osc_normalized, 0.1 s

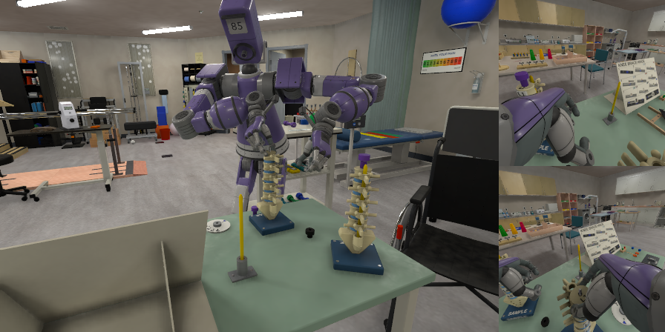R 407 186 268, 17 55 -82, 96 -29 0, 22, tips 15 21 124, 15 72 125, 6 45 64, -10 43 56. L 472 304 232, 28 -50 -82, -87 -49 0, 27, tips 16 -17 107, 17 -76 107, 6 -44 74, -10 -40 66. Base. Camera 1248 425 473, -90 -33 -28, -34 94 -2

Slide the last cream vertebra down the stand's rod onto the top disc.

[0.000, 0.000, 0.000, 0.000, 0.000, 0.000, 0.85, -0.006, -0.031, 0.006, -0.006, 0.025, 0.006, 0.000, 0.000, 0.000, 0.000, 0.000, 0.000, 0.000, 0.000, 0.000, 0.000, 0.000, 0.000, 0.42, 0.000, 0.000, 0.000, 0.000, 0.000, 0.000, 0.000, 0.000, 0.000, 0.000, 0.000, 0.000, 0.000, 0.000, 0.000]
